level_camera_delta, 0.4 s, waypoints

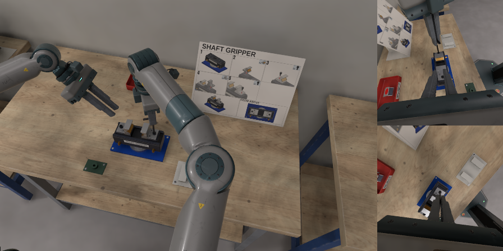R -105 745 521, 0 100 0, 24 0 -97, 5. L -248 738 557, 61 77 -15, -25 0 -97, 20. Base. Camera 941, 2 83 56, 100 -3 0

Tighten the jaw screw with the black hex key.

R499500500500383500495 L500500500 B500500500
